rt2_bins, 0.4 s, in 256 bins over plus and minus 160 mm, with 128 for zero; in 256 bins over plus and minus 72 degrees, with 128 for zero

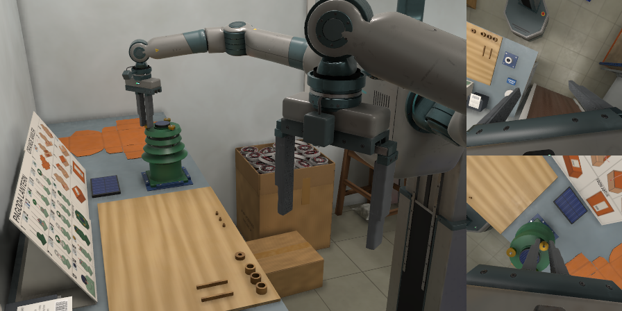R 620 -678 230, 0 0 -100, 66 -75 0, 23. L 478 477 438, 0 0 -100, -54 84 0, 128. Base. Camera 748 1001 770, -24 -90 -38, -96 27 -2

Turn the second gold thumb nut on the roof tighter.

0 128 125 128 128 128 51 255 128 128 128 128 128 128 0 128 128 128
